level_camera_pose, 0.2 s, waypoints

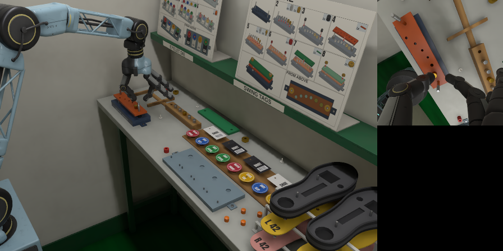R -202 682 1394, 1 100 6, 100 -1 4, 24, tips 0 -25 176, 30 125 157, 0 22 178, -30 123 158. Base. Camera 783, 0 51 86, 100 1 0
R450670599501600506600499504024t500500500i500500500m500500500r500500500 B500500500

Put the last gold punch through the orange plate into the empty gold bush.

R463671599501599511600499501023r500502498
